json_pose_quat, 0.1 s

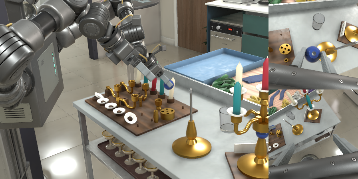R 498 -277 525, 55 30 -78, 39 -92 -8, 110. L 588 238 272, 59 10 -80, 17 -99 0, 43. Camera 541 -1300 889, -6 92 -39, 100 4 -7
{"right": {"position": [0.498, -0.277, 0.525], "rotation": [0.102, -0.927, -0.176, -0.316], "gripper": 0.110}, "left": {"position": [0.588, 0.238, 0.272], "rotation": [0.028, -0.945, -0.081, -0.315], "gripper": 0.043}}

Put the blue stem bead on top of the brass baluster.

{"right": {"position": [0.497, -0.277, 0.525]}, "left": {"position": [0.613, 0.203, 0.307], "rotation": [0.021, -0.947, -0.061, -0.316], "gripper": 0.039}}
